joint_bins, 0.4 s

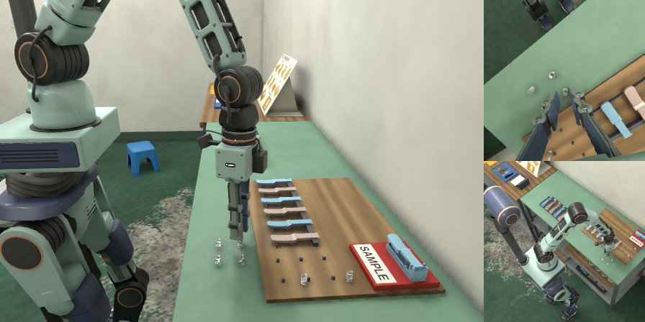R joints 21 38 -6 115 8 27 -11, 420 -196 51, 0 -1 -100, 37 93 -1, 22. Torso joints 439. Base. Camera 394 -793 435, 5 93 -38, 100 -5 0

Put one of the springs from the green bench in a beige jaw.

128 131 128 127 128 126 128 41 128 128 128 128
